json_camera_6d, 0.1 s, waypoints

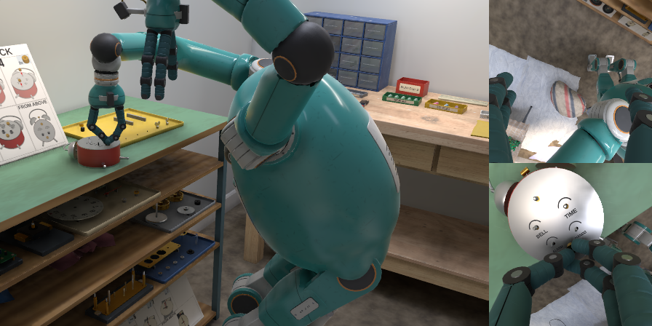R -352 -61 1475, -7 93 36, 90 -10 43, 0, tips 0 -4 142, 12 9 145, -12 -1 142. L -142 -144 1005, -6 93 36, 11 -35 93, 126, tips 0 75 145, 12 -74 147, -12 -74 147. Base. Camera 559, 6 -93 -36
{"right": {"position": [-0.352, -0.061, 1.475], "rotation": [-0.437, -0.356, 0.826, 0.897, -0.101, 0.431], "gripper": 0.000, "thumb": [0.000, -0.004, 0.142], "index": [0.012, 0.009, 0.145], "middle": [-0.012, -0.001, 0.142]}, "left": {"position": [-0.142, -0.144, 1.005], "rotation": [-0.993, -0.093, 0.078, 0.106, -0.348, 0.931], "gripper": 0.126, "thumb": [0.000, 0.075, 0.145], "index": [0.012, -0.074, 0.147], "middle": [-0.012, -0.074, 0.147]}, "base": [0.000, 0.000, 0.000]}

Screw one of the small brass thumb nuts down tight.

{"right": {"position": [-0.353, -0.053, 1.478], "rotation": [-0.342, -0.360, 0.868, 0.937, -0.066, 0.342], "gripper": 0.000, "thumb": [0.000, 0.021, 0.124], "index": [0.012, -0.016, 0.131], "middle": [-0.012, -0.017, 0.132]}, "left": {"position": [-0.144, -0.144, 1.005], "rotation": [-0.993, -0.092, 0.078, 0.106, -0.348, 0.931], "gripper": 0.126, "thumb": [0.000, 0.075, 0.145], "index": [0.012, -0.074, 0.147], "middle": [-0.012, -0.074, 0.147]}, "base": [0.000, 0.000, 0.000]}
